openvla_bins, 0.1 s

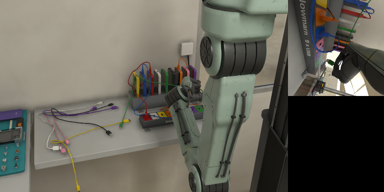R 252 -7 1412, 83 14 53, -40 -52 76, 0, tips 23 48 129, 25 62 131, 8 54 76, -14 52 67. Camera 1612, -1 -88 -47

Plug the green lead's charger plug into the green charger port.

128 130 129 128 128 128 0 128 126 130 128 129 130 128 128 128 128 128 128
